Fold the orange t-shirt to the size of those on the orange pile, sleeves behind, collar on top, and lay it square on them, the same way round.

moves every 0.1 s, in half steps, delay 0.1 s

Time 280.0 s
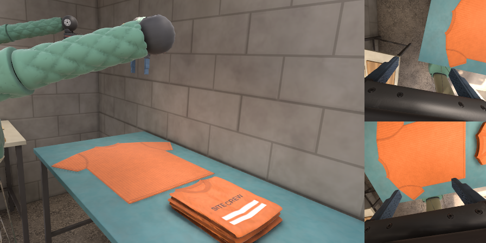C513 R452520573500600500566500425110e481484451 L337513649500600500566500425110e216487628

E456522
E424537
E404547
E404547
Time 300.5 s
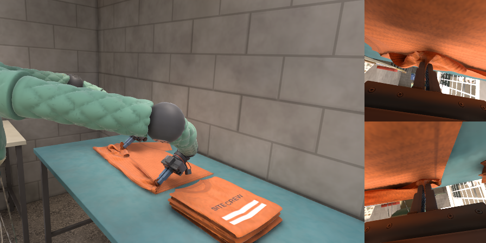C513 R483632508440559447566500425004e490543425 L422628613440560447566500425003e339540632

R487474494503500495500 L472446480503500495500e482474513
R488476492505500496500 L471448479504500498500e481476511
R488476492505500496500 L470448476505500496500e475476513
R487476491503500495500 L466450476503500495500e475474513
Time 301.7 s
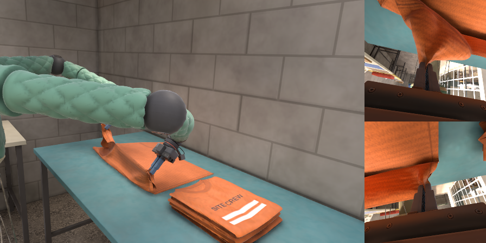C513 R475620501448572454566499425004e490535409 L399599594448573455566500425003e310516644

R475490484508500491500 L443484456507500493500
R476492482508500491500 L444494457508500491500
R474500481508500491500e497496482 L444504457508500491500
R474500481508500491500e497494482 L444506457508500491500
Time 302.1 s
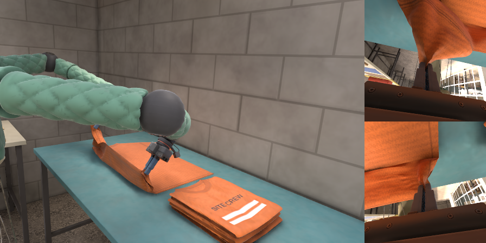C513 R470619498453578458566500425004e489534401 L387597584453579460566500425003e299513646

R475500484508500491500 L449508458505500492500
R476502482508500491500 L449512460505500492500
R478502483507500493500 L451516461507500493500e482502503
R478506483506500494500 L454520464507500493500
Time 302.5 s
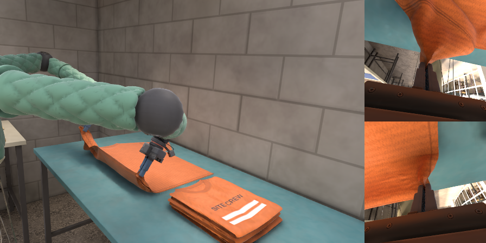C513 R465620494458583463566500425004e488533394 L377600575458583464566500425003e292513647

R481510485504500493500 L459524467504500493500
R481512488503500495500 L462530471503500495500
R483514489503500495500 L464534475503500495500
R485514490505502496500 L467534477
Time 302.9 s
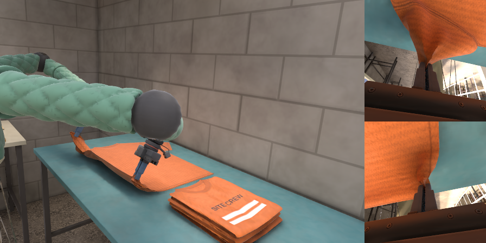C513 R462623491461586465566500425004e487534391 L369607569462586467566500425003e288516648

R490506494 L479520484502500497500
L492506495
L497498501
hold
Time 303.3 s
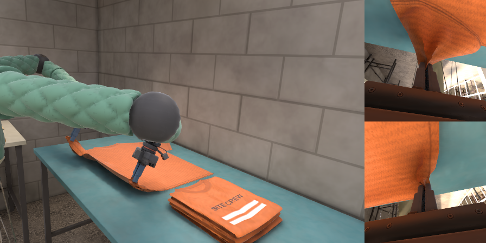C513 R461624490462586467566500425004e487534389 L367610567463587467566500425003e287517648

hold
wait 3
R504494505497500501500 L510488511498500503500
R511490509495498504500 L524478522496500507500e525492497
R513488513495498504500 L533474531496500507500e528490497
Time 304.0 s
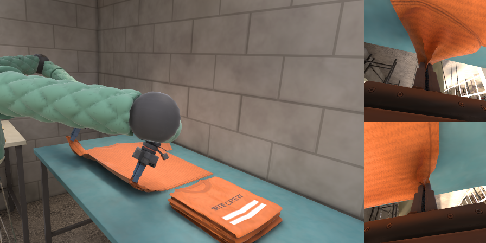C513 R461624491461586466566500425004e487534391 L368609569462586466566500425003e288516648

R513490513495500504500 L532474532496500507500e525494497
R511490512494500506500 L532478532496500507500e528500497
R513490513494500506500 L533480533494500506500e531502496
R515494514494500506500 L535486534493500507500e539506494
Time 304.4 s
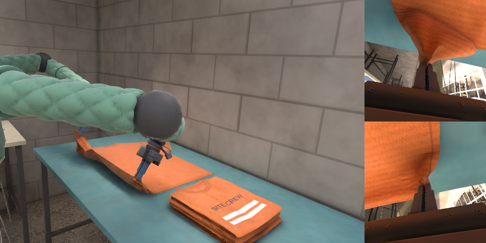C513 R465622494458583462566499425004e488534396 L376604575458583463566500425003e293515647

R516496515494500506500 L537490535495500508500
R516496515493500507500 L540492538495500508500
R518496516493500507500e507504545 L542492539493500507500
R518496516492500509500e506506549 L542494541492500509500
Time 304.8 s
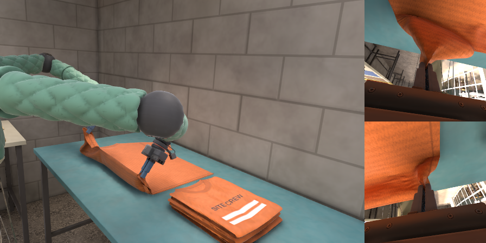C513 R469622497454578458566499425004e489535402 L385602583453578459566501425003e299516646

R518496516492500509500e506508547 L542494541493500507500
R518498516493500507500e505514548 L542498541493500507500
R517500518493500507500e504514545 L542504541495500508500
R515500517493500507500e504512550 L543510540495500508500
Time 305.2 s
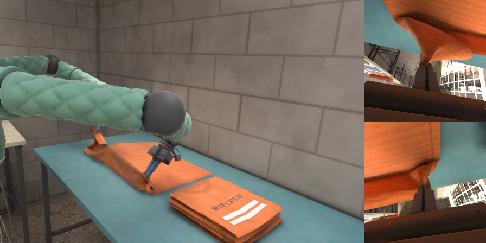C513 R473622500450573455566499425004e490536407 L393602591449573455566500425003e306517645

R516506515493500507500 L541520540495500508500
R515506514494500506500 L540524538494500506500
R513510513494500506500 L538532537494500506500e562534481
R513508513494500506500 L537532535497500505500
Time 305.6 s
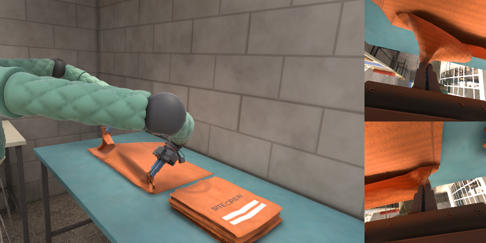C513 R477624504445568451566499425004e491537414 L403606600444567451566500425003e315522643

R511508512496500507500e499516542 L535532534497500505500
R510508511497500505500e499512542 L532534532497500505500
R508512510496500502500 L531538529495502504500
R509514508496500502500 L528540527496502502500
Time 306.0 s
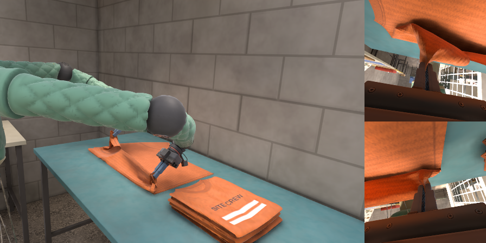C513 R480627507442564449566500425004e491540421 L412615608441563449566501425003e328530638

R509510508495500504500 L526536526498500503500
R507512507495500504500 L524538522498500503500
R506512506498500503500 L520538520498500503500
R506512506498500503500 L519540519498500503500
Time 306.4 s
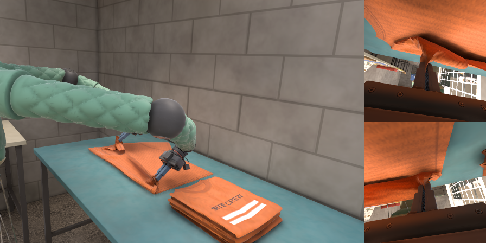C513 R482630509440560447566499425004e490543425 L418623613440560447566500425003e336538634

R506514506 L519540519e559544464
R505516508497500501500 L517540518499500502500
R504514505497500501500 L514536516499500502500
L506526509
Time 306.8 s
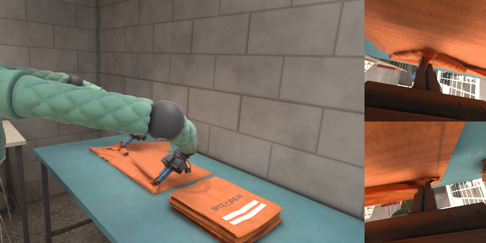C513 R484634510439558446566499425004e490545429 L423632617439557446566500425003e343545629

hold
R497496501500500500500
hold
hold
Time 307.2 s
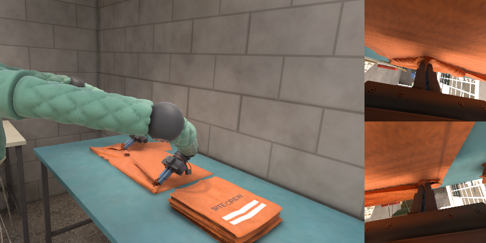C513 R484635510439558446566499425004e490545429 L424634618438557446566500425003e344545629

L497500501
hold
hold
R497496498500500500512 L496496500500500500512
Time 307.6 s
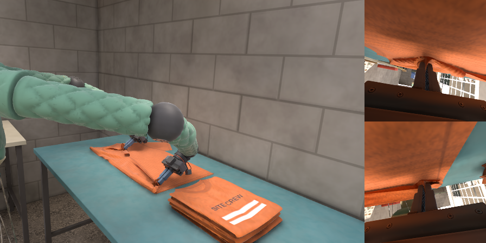C513 R484635510439558446566499425004e490546429 L424635618438557446566500425003e344546629

R497496498501500503526 L497496501500500500526
R498496499
R502496501500500500532 L501496503500500500519
R507494504 L504494505
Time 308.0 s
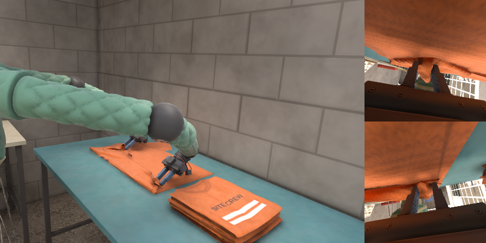C513 R485635510438557446566500425040e490546429 L424634618438557446566500425040e344546629

R509492508501500498506 L506494509501500498506
R515492514502500497500 L514494516503500495500
R524488522506500494500 L522490521507500493500
R534480529510500488500 L532482528510500488500
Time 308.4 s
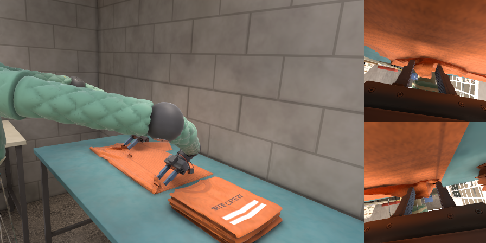C513 R488634513439558446566500425046e490546430 L427634621439559447566500425046e346546628

R542470534517500480500e500480526 L539470532516502482500e536486481
R551456540521500475500e502470523 L546458536520502477500e531468482
R556448543521500475500e500470522 L547448537522500474500
R555444545521500475500e500470526 L546444539522500474500
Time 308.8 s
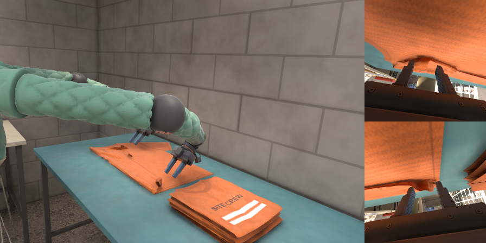C513 R499626522450574456566500425046e490538432 L437626629450575456566500425046e348536627

R556444546523500475500 L543446540522500476500
R556448543522500476500 L541450533521500475500
R545464534517500480500 L531464522518500479500
R525478521510500488500 L517476514511500486500
